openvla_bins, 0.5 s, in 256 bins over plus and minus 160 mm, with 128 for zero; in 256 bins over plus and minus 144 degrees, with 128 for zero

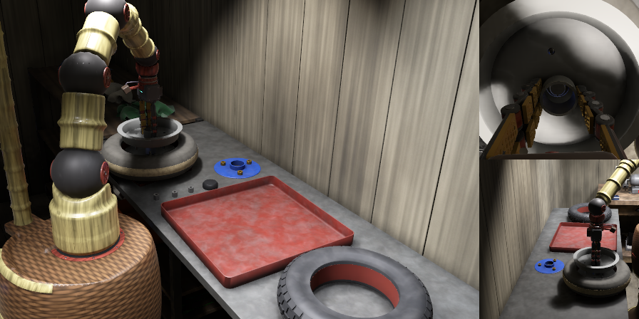R -323 -105 1872, -3 91 41, 54 36 -76, 47. Base. Camera 849, 3 -91 -42

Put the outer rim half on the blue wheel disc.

203 125 131 128 128 128 73 128 128 128
